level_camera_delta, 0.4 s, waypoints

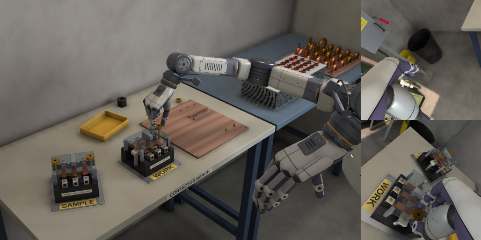R -51 781 1268, -1 100 -1, -71 -2 -71, 10, tips 15 30 124, 16 64 125, 7 45 63, -10 43 56, -22 42 51. L 212 514 602, 0 100 0, 99 0 17, 96, tips 15 12 123, 21 -106 124, 4 -106 125, -13 -107 122, -28 -104 102. Base. Camera 904, 2 51 86, 100 -3 0

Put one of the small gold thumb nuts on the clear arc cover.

R500510500501499499490t501511497i502490497m500500500r500499500l501499501 L500500500 B500500500
